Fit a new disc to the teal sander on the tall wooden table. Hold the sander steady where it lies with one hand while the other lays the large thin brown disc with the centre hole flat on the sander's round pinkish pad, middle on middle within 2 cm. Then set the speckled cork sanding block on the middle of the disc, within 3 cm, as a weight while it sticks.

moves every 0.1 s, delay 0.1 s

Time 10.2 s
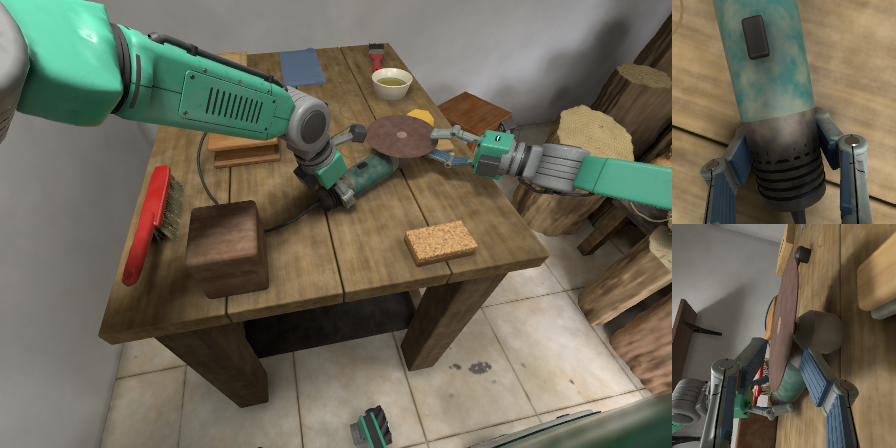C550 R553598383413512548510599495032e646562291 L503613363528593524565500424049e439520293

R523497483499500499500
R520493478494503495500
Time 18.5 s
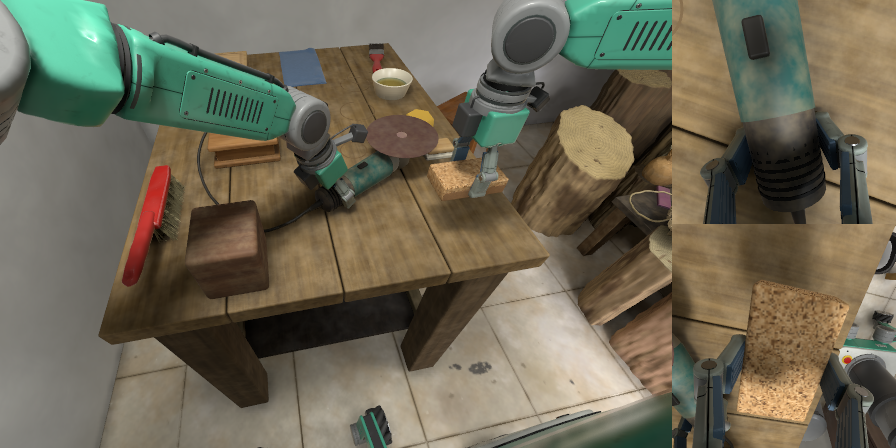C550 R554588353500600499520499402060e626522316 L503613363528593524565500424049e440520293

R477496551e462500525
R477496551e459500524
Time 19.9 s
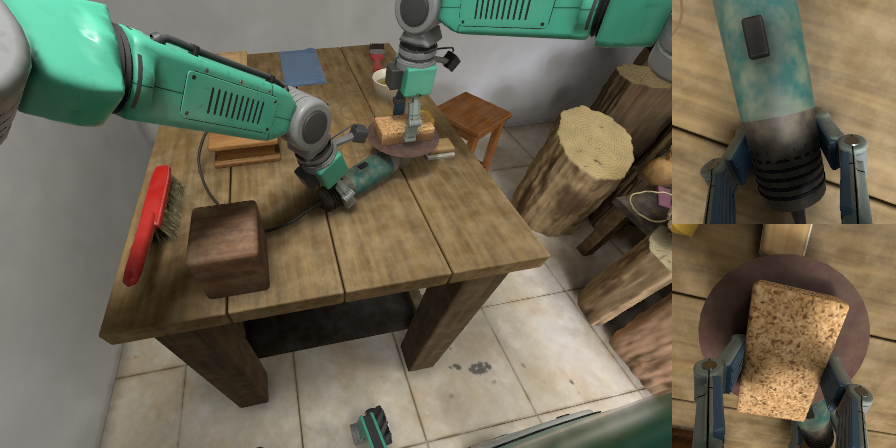C550 R537593392501600500520500402060e596525331 L504613363528593524565500424049e440519293

hold
hold
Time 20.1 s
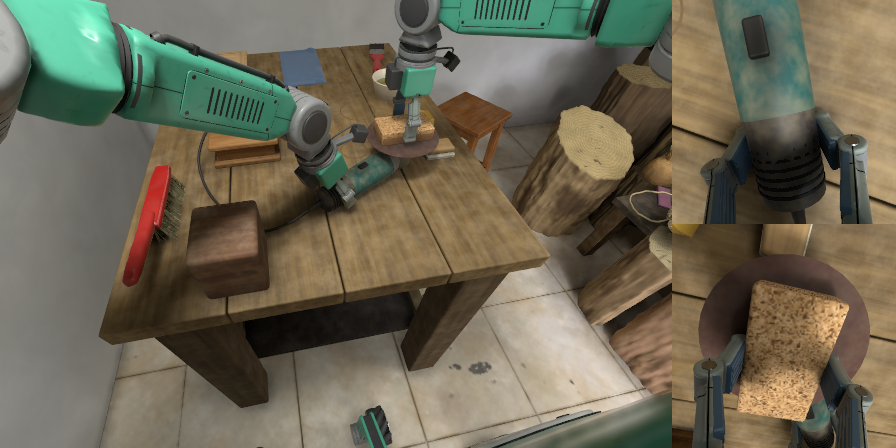C550 R537593392501600501520501402060e596525331 L503613363528593524565500424050e440519293

hold
hold
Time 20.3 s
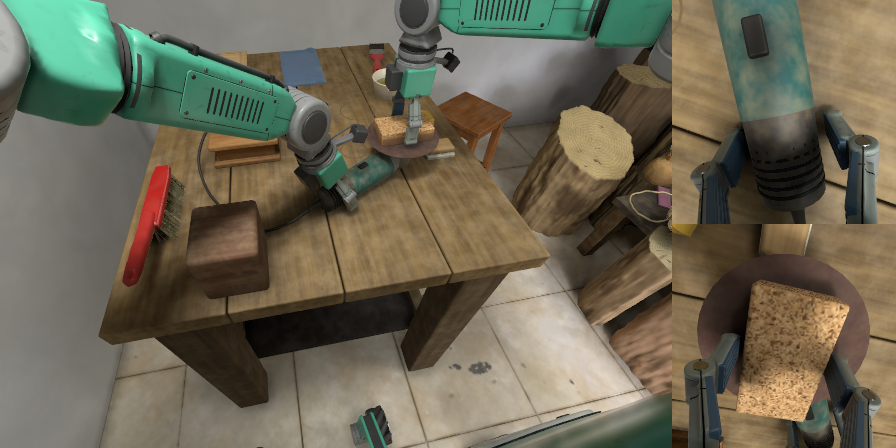C550 R537594392501600501520500402084e596526331 L503613363528593524565500424079e440519293

hold
hold
R500493499 L499493498
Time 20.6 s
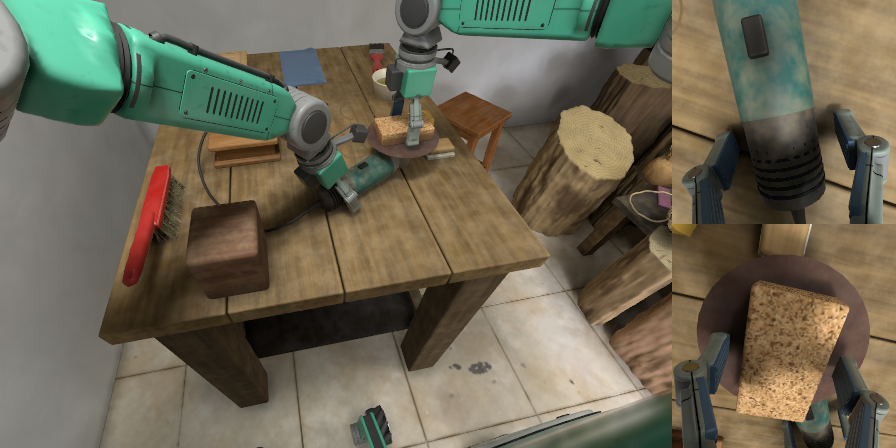C550 R537594392500600500520500402086e596526331 L503613363528593524565500424080e440519293

R500485499 L497483497
R499474498e498494500 L495470495e490486497
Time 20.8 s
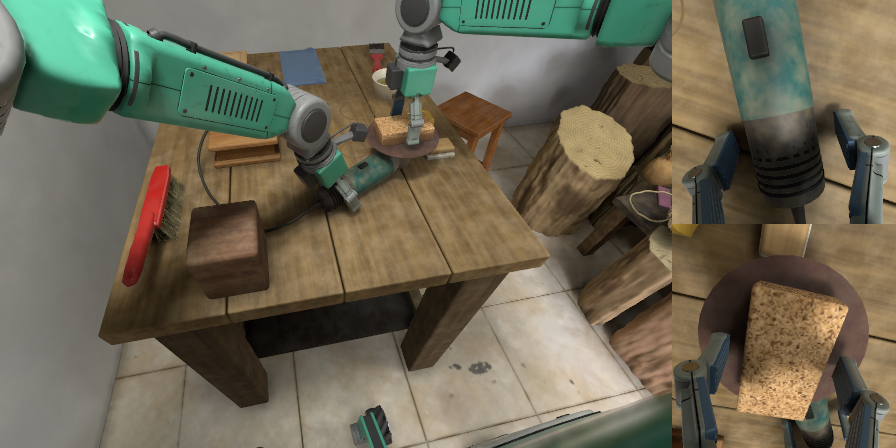C550 R537592392500600500520500402086e596524331 L503610362528593524565500424080e439517293

R499465498e498491499 L494461494
R499461498e497489499 L493456493
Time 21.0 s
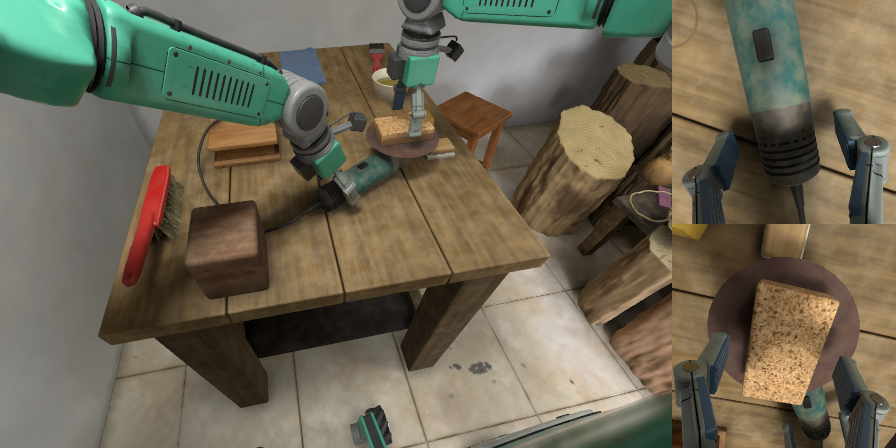C550 R537587391500600500520500402086e596524331 L502605362528593524565500424080e438515292

R499460499 L493455493
R499463498 L493459493
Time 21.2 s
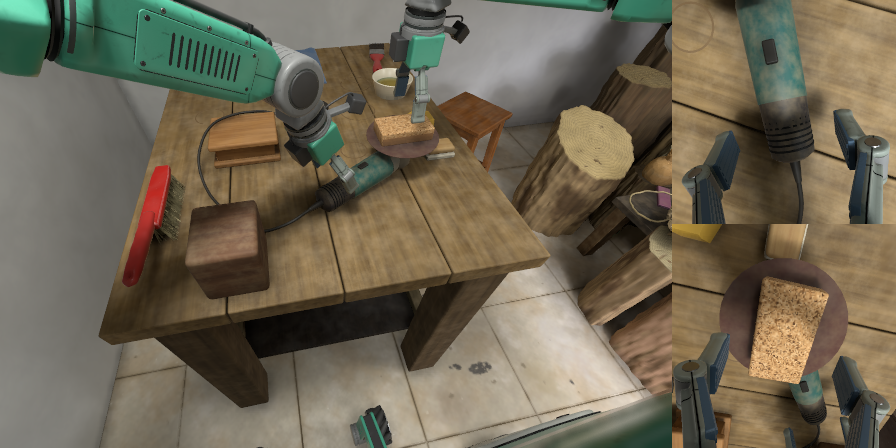C550 R537579392500600500520500402086e596521330 L501596361528593525565500424080e435509291

R499469498 L495466494
R499480498 L496477495
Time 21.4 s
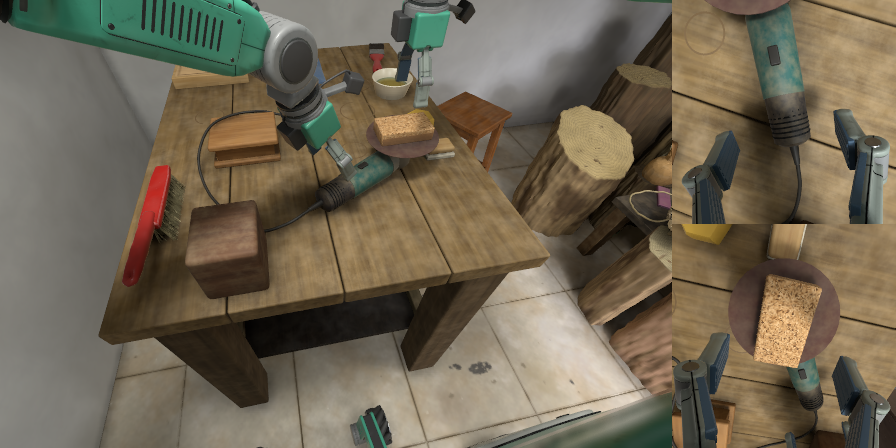C550 R537571391500600500520500402086e596516329 L499587360528593524565500424080e432501288

R500490500 L498488498
R500497499 L499496499
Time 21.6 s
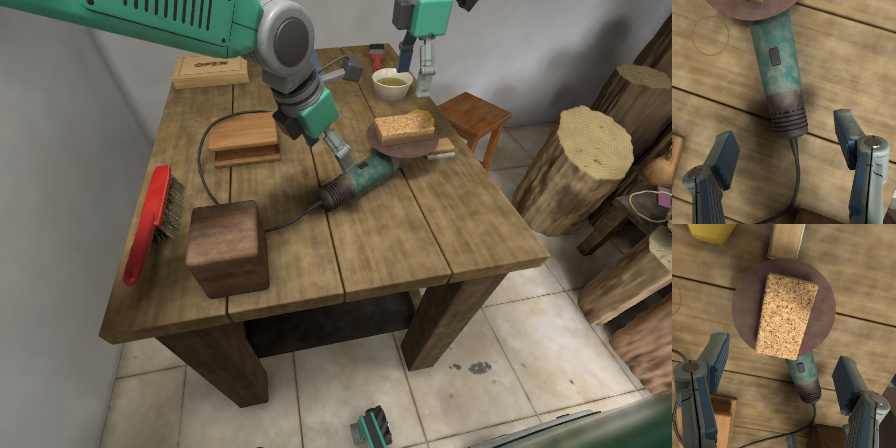C550 R537569392500600501520500402086e595515329 L499584359528593524565500424080e432500287

hold
hold
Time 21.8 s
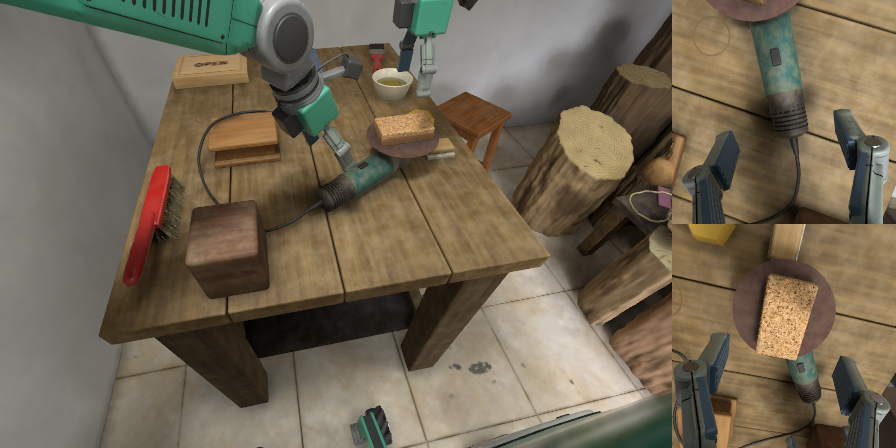C550 R537569392500600500520500402086e595515329 L499584359528593524565500424080e432499287

hold
hold
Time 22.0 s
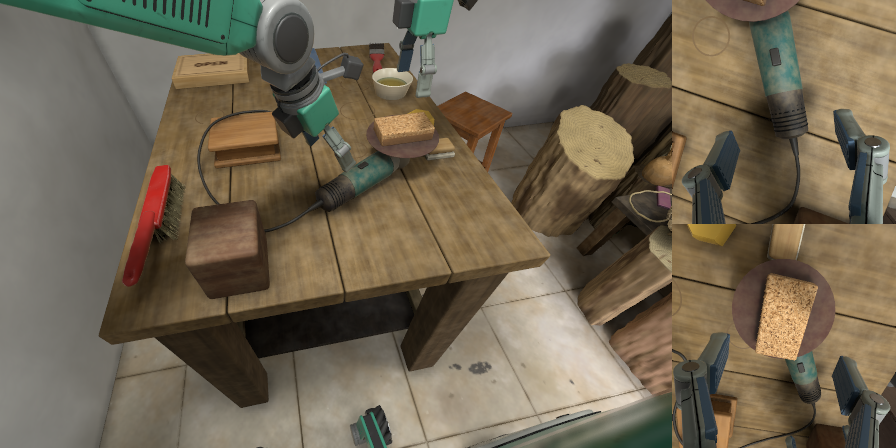C550 R537569392500600500520500402086e595515329 L499584359528593524565500424080e432499287

hold
hold
